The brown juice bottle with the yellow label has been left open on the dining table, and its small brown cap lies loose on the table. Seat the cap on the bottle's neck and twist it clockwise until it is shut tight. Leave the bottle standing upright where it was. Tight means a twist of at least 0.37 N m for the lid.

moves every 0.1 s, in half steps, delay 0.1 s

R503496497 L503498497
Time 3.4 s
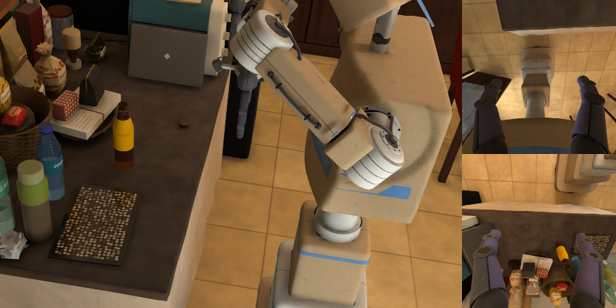C538 R520716668500600500486500401126t500426646i500574647e574631669 L524713561500600500514500599126t500575646i500426647e525635508

R503498497
R500500500498504504500
R494506503497508508500
R490512507494512514500
R485518511491518517500
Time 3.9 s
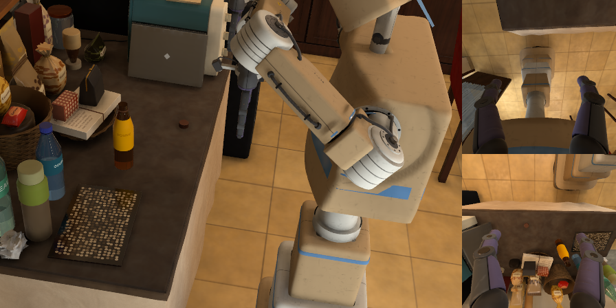C538 R519717669497600499483498401126t500426646i500574647e575633670 L524713561500600500514500599126t500575646i500426647e525635508

R480522513488524522500
R475526515485530528500
R471528516480538532500e547558539
R467530517476544536500e551568537
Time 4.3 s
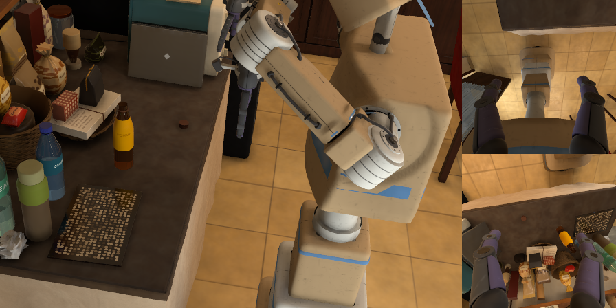C538 R514723672481598491468485407126t500426646i500574647e582642678 L524713561500600500514500599126t500575646i500426647e525635508

R463530516473550539500
R458528517467556541500
R460526518462562541500
R461522520456568541500 L502498496
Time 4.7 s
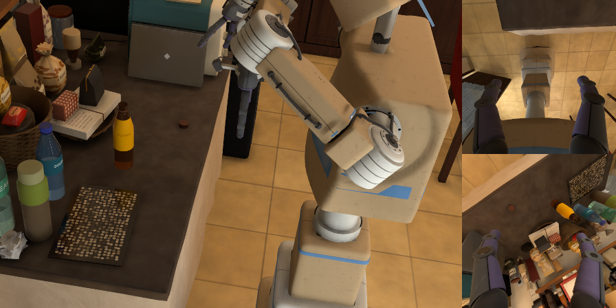C538 R505729676451586485445456429126t500426646i500574647e594659685 L525713561500600500514500599126t500575646i500426647e524635508

R464520523449572542500e561622498
R469520523445574540500e554630485
R478520523440576539500e546632471
R485524522436578537500e540630458
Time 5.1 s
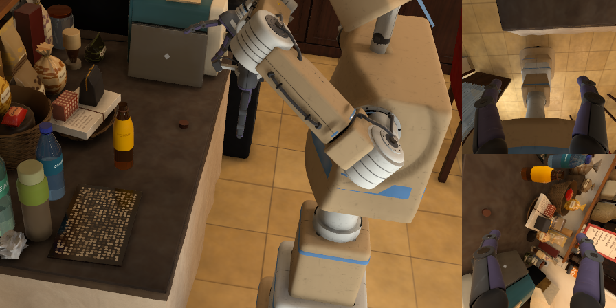C538 R496734682422562491439422485126t500426646i500574647e606684685 L524713561500600500514500599126t500575646i500426647e524636507

R493528522432578536500
R504532519431574531500
R511540512428572528500
R515544505431568526500e507596422
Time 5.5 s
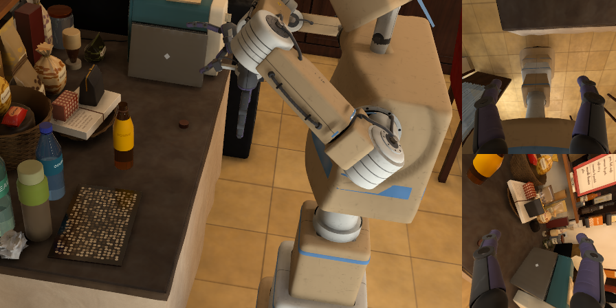C538 R493741688410542515471420553126t500426646i500574647e613711674 L524713561500600500514500599126t500575646i500426647e524636507

R519546496433564524500e500582421
R522550488436558519500
R521546481443550515500
R518544475447544514500
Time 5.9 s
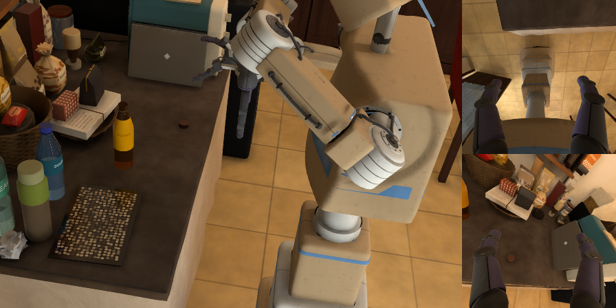C538 R497751689416540535517457589126t500426646i500574647e614728657 L524713561500600500514500599126t500575646i500426647e525635508

R517538474456538511500e488538440
R515532475464532509500e489528453
R512522481473522506500
R508514485481514504500
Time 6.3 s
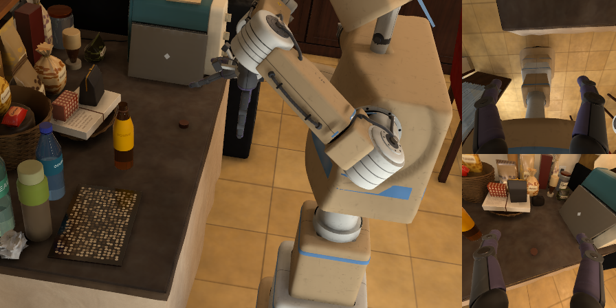C538 R500761684423547544545491589126t500426646i500574647e612737644 L524713561500600500514500599126t500575646i500426647e525636508

R505506490490508501500
hold
hold
hold
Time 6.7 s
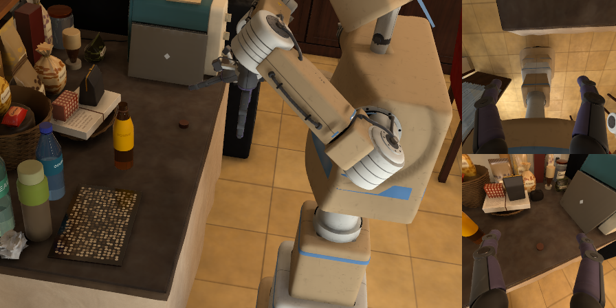C538 R501763682426550544551500586126t500426646i500574647e611739641 L524713561500600500514500599126t500575646i500426647e525636508

hold
R503494497
R504492496
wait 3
R500498497 L503500497
R500506497e492520480 L503508497e504504502
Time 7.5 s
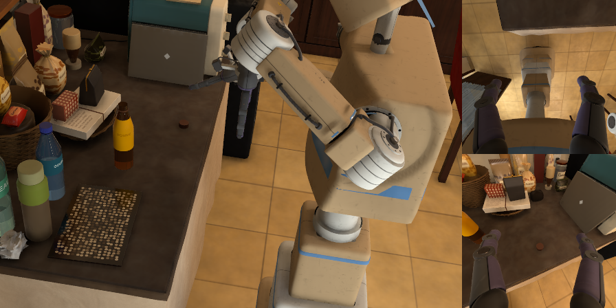C538 R502763682426550544551500586126t500426646i500574647e611739641 L524713561500600500514500599126t500575646i500426647e525636508

R503520497e489538467 L502522496e506516500
R503532497e487550468 L502532496e503532500
R500540497e487552471 L503540497e499544501
R500548497e487552471 L503550497e494552503
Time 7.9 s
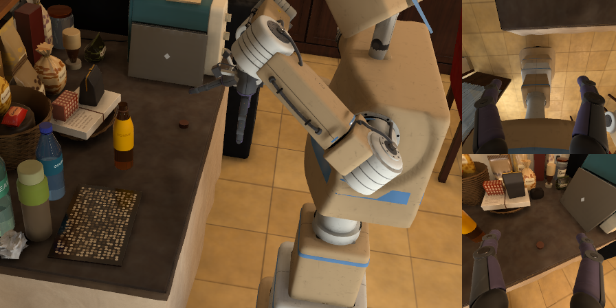C538 R502767682426550544551500586126t500426646i500574647e610746635 L524718561500600500514500599126t500575646i500426647e525639508

R503544497e490548477 L503546497e494552503
R503538497e492546483 L503538497e497546503
R501536499e491546487 L503538497e500544503
R501538499e491546487 L503538497e500544503
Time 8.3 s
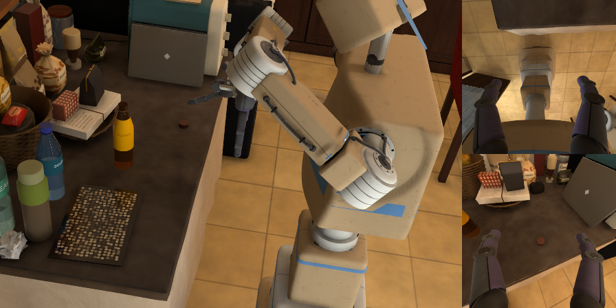C538 R502778682426550544551500586126t500426646i500574647e608756630 L524728561500600500514500599126t500575646i500426647e524650508

R501540499e491546487 L502540496e499544501
R503538497e492544488 L502540496e499542501
R503536497e492544488 L500538497e499542501
R501538499e492546488 L503540497e500544503
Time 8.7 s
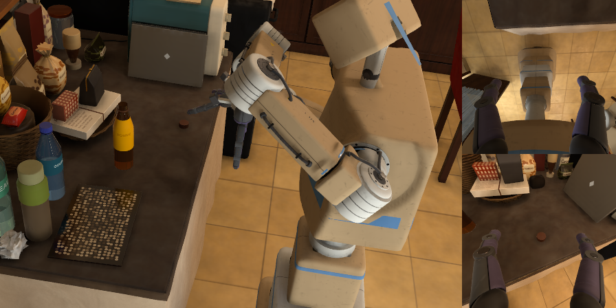C538 R501787682426550544551500586126t500426646i500574647e606766627 L524737561500600500514500599126t500575646i500426647e523659508

R500540497e489546488 L503540497e500544503
R501538499e491544487 L503540497e499542501
R501534499e490544490 L503538497e499542501
R502536496e491544487 L503538497e496548504
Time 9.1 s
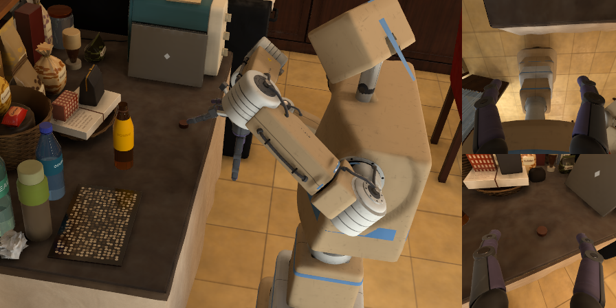C538 R502796682426550544551500586126t500426646i500574647e605776624 L524747561500600500514500599126t500575646i500426647e523669508

R501536499e491544487 L501536499e496548504
R501532499e488544487 L501532499e499542501
R501496499e497506503 L503498497e501502501
Re502480509 L503484497e501484501
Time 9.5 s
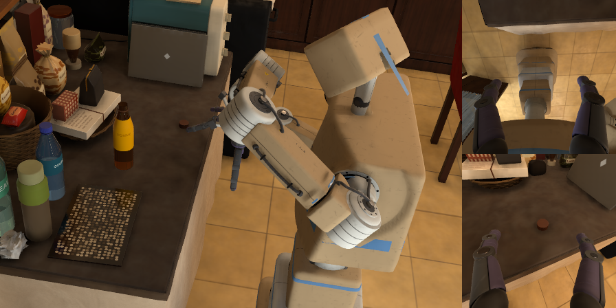C538 R501805682426550544551500586126t500426646i500574647e603786621 L524755561500600500514500599126t500575646i500426647e522678508

hold
hold
hold
R499500499t500501500i500499500
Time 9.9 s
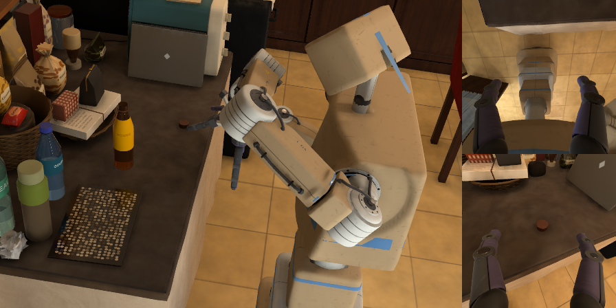C538 R502803682426550544551500586126t500426646i500574647e603783622 L525753561500600500514500599126t500575646i500426647e522676508

R493510507t500512500i500488500
R482524516
R474534524t500511499i500489499
R471540527t500507499i500490499
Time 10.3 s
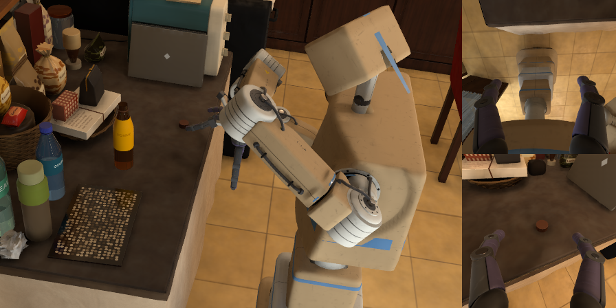C538 R499806684426550544551500586112t500435647i500564647e601783623 L525753561500600500514500599126t500575646i500426647e522676508

R469542529t500506500i500489500
R466536526501500501500t500505500i500488500
R469526520t500506500i500487500
R475520517t500507500i500488500
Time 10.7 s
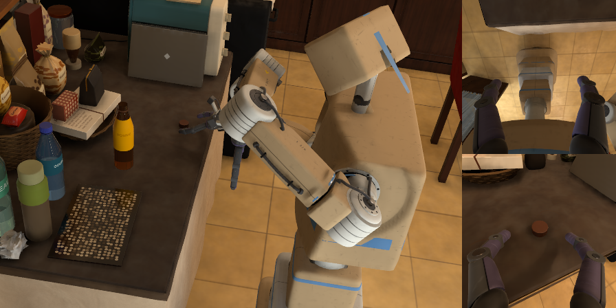C538 R492815691425550544551500586092t500443646i500552647e593783628 L525753561500600500514500599126t500575646i500426647e522676508

R481512512t500508500i500488500
R487506507t500508500i500494500
R494500503t500508500i500495500
Rt500508500i500495500
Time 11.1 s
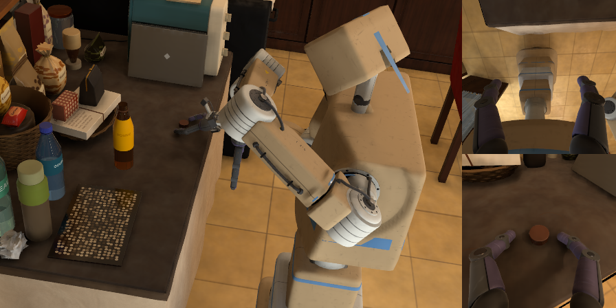C538 R487819694425549545551500586070t500453646i500539646e588782631 L525753561500600500514500599126t500575646i500426647e522676508

Rt500508500
Rt500503500i500494500
Rt500513498i500478495
Rt500523495i500465489
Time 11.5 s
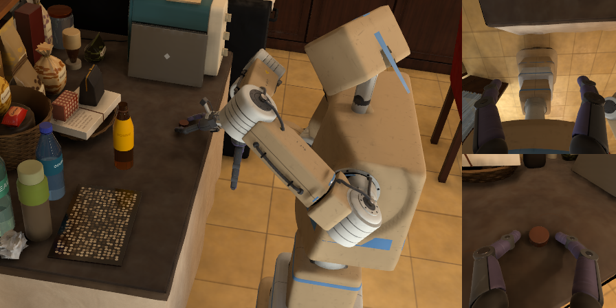C538 R487819694425549545551500586059t500460646i500536647e587781631 L525753561500600500514500599126t500575646i500426647e522676508

Rt500524494i500469489
R503496497t500495502i500516504
R503492497t500492502i500522505
Rt500491502i500525504
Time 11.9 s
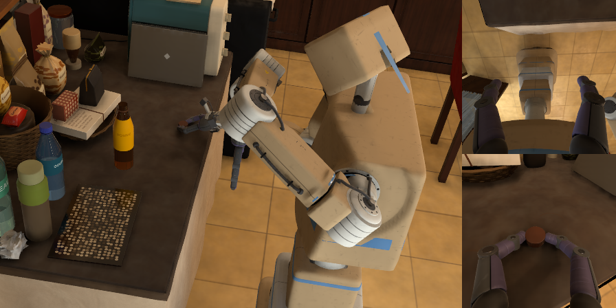C538 R487819694425549544551500586029t500472644i500517643e587781631 L525753561500600500514500599126t500575646i500426647e522676508

Rt500496501i500510501
Rt500502500i500498500
Rt500512500i500488500
Rt500512500i500488500
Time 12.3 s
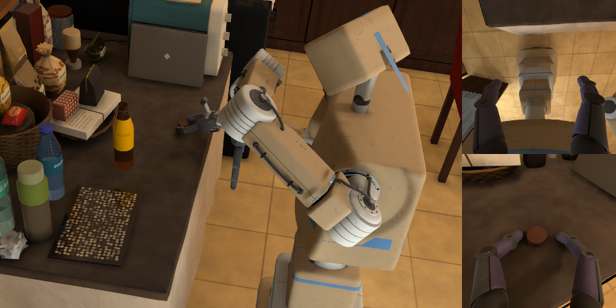C538 R487819694425550545551500586056t500464646i500537647e588781631 L525753561500600500514500599126t500575646i500426647e522676508

Rt500513500i500488500
Rt500506500i500487500
Rt500506500i500494500
Rt500507498i500491497
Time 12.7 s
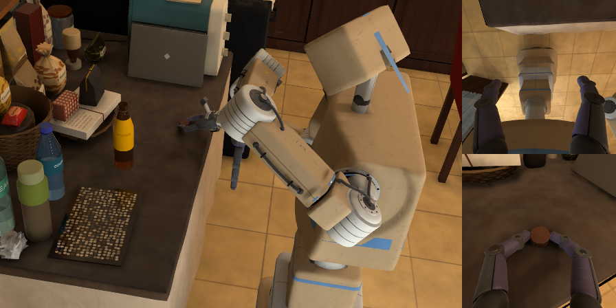C538 R487819694425550545551500586030t500478647i500524647e588781631 L525753561500600500514500599126t500575646i500426647e522676508

Rt500517493i500479491
Rt500525488i500466483
R502478496t500525488i500465482
R500454494t500525489i500463482
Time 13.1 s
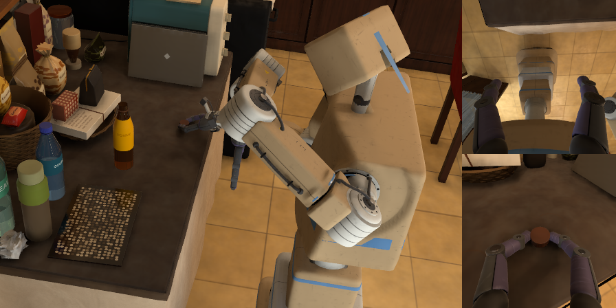C538 R487819694425550545551500586027t500480646i500523647e588781631 L525753561500600500514500599126t500575646i500426647e522676508

R496434481500496500500
R487420463500492500500
R481408447500490500500
R478404438500488500500
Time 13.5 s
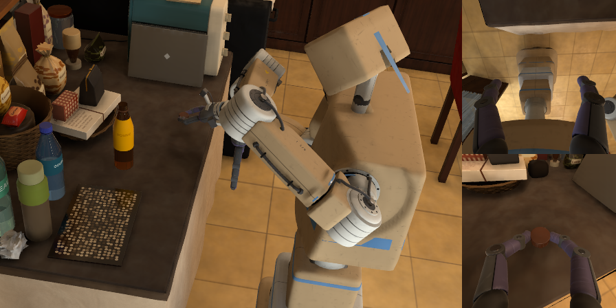C538 R486806690424550542549500587026t500480646i500523647e588782630 L525753561500600500514500599126t500575646i500426647e522676508

R477402434500486500500e476496500
R474404431500486500500
R472408431500486500500
R467412427500484500500
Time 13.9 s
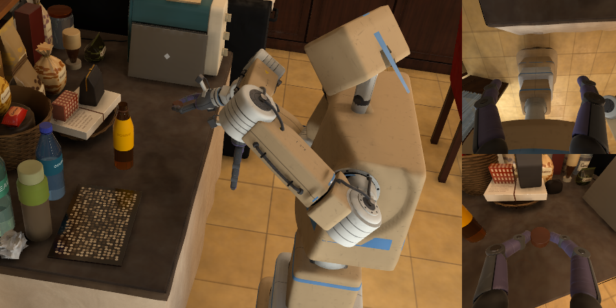C538 R480786676421550535541500591026t500480646i500523647e584781628 L525753561500600500514500599126t500575646i500426647e522676508

R462420421500482500500
R457426415500482500500
R451438412500482500500
R446444409499480501500
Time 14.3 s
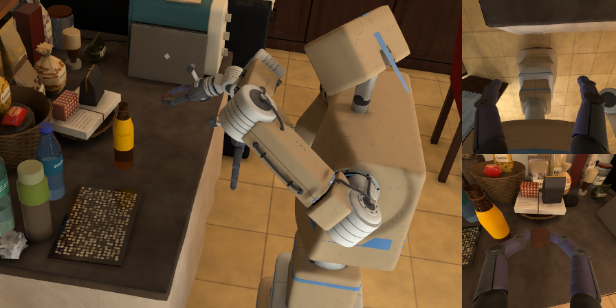C538 R472769659417550526529499596026t500480646i500523647e571779624 L524753561500600500514500599126t500575646i500426647e522676508

R448454417500482500500
R503496497500500500500
hold
hold
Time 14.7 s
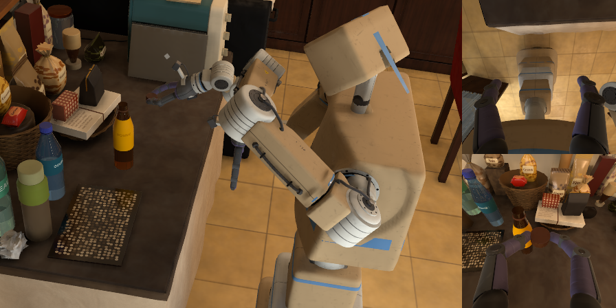C538 R464762648416550519521499598026t500480646i500523647e563775622 L524753561500600500514500599126t500575646i500426647e522676509

R501496499
hold
hold
R498494491500498500500 L498494489
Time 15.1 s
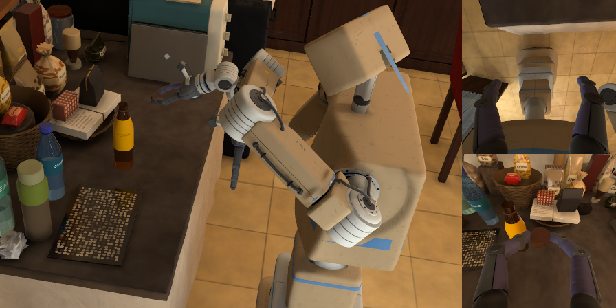C538 R466763650415550520522500597026t500480646i500523647e564776621 L524753561500600500514500599126t500575646i500426647e522676508

R491488481500496500500 L491488476e498482477
R483482467500494500500 L483484461e499470460
R476478457500492500500 L478480447e501462448
R473476454501490501500 L474476440e505458441
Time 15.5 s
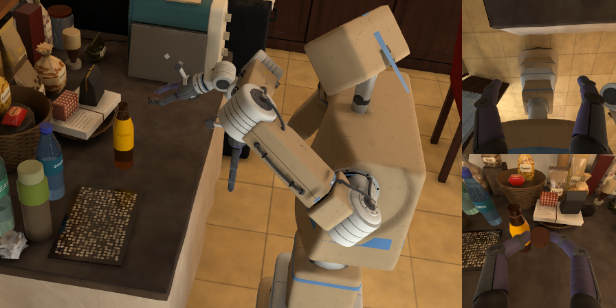C538 R463762646415550517520500598026t500480646i500523647e562775621 L522751557500600500514500599126t500575646i500426647e522672503

R476478457501490501500 L470472435e511456438
R480480464500492500500 L473474438500500500500e508468444
R486486473 L477476445e502482452
R492490483500496500500 L481482455e500490465
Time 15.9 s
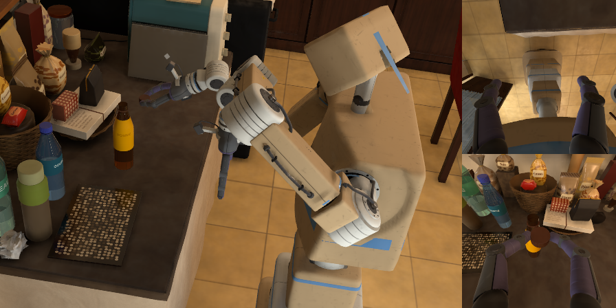C538 R458758637414550512514500599026t500480646i500523647e558772621 L516747544500600500514500599126t500575646i500426647e523664490

R499494493 L486486470
L494490481
hold
hold
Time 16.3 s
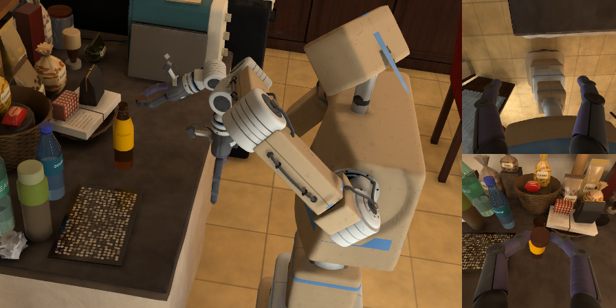C538 R456757635414550510512500599026t500480646i500523647e557772621 L512744537500600500514500599126t500575646i500426647e523662483

L501498499
hold
hold
L503496497
hold
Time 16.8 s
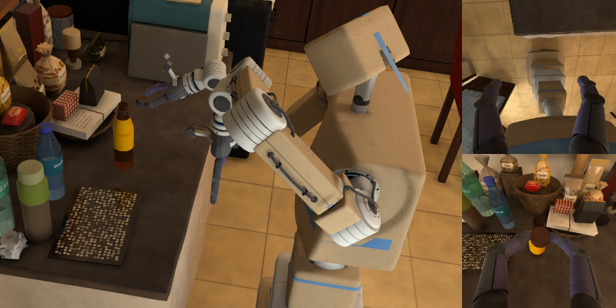C538 R456757635414550510512500599026t500480646i500523647e557772621 L512744537500600500514500599126t500575646i500426647e523662483

hold
R500496497500502503500 L503498497
R492498497502502514500
R483502497503500527500
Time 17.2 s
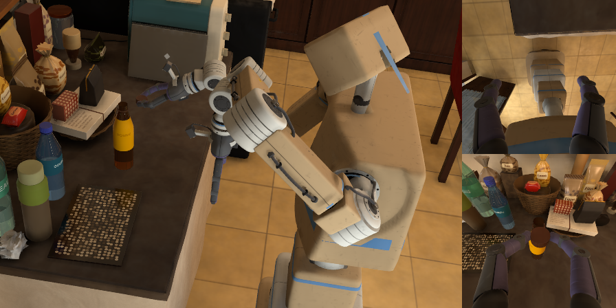C538 R456757635414549511512500599026t500480646i500523647e557772622 L512743537500600500514500599126t500575646i500426647e524662483

R476510498503498535500
R469516502504500537500e538508541
R467516503504500534500e522506518
R470512503504500531500e510506499
